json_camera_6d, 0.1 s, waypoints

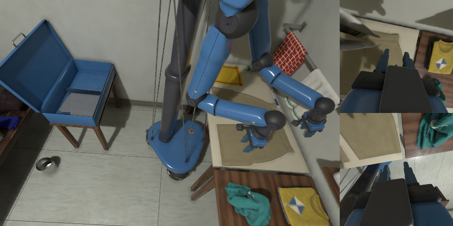R 360 155 801, -10 57 81, -4 81 -58, 40. L 715 96 884, 31 56 77, -4 81 -58, 40. Base. Camera 1215, 10 -58 -81
{"right": {"position": [0.360, 0.155, 0.801], "rotation": [0.994, 0.088, 0.060, -0.037, 0.814, -0.579], "gripper": 0.040}, "left": {"position": [0.715, 0.096, 0.884], "rotation": [0.950, -0.147, -0.274, -0.040, 0.815, -0.579], "gripper": 0.040}, "base": [0.000, 0.000, 0.000]}

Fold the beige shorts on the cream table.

{"right": {"position": [0.357, 0.164, 0.815], "rotation": [0.994, 0.087, 0.060, -0.036, 0.815, -0.578], "gripper": 0.040}, "left": {"position": [0.713, 0.105, 0.898], "rotation": [0.950, -0.148, -0.274, -0.041, 0.814, -0.579], "gripper": 0.040}, "base": [0.000, 0.000, 0.001]}
